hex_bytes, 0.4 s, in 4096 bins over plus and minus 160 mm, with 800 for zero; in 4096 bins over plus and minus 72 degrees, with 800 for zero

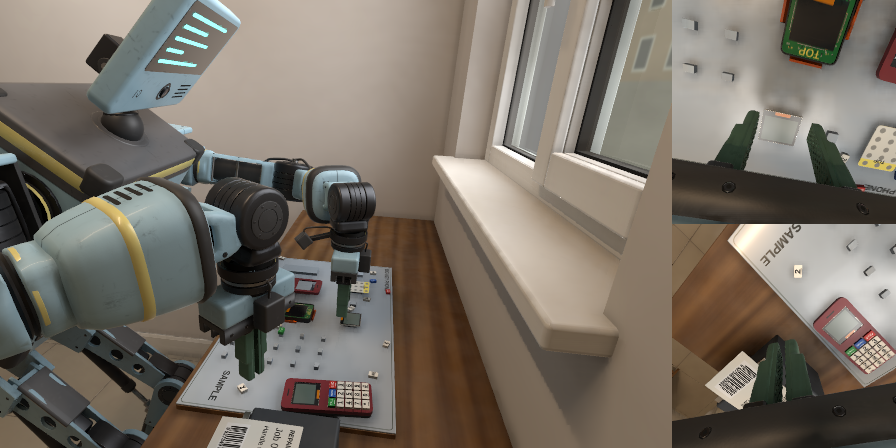R -94 346 405, 0 100 0, 60 0 80, 6. L 33 404 662, -1 100 0, 12 0 99, 50. Base. Camera 460, 2 34 94, 100 -4 0

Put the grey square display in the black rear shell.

800800800800800800EDE7667F47FB7FF80E8018C7800800800
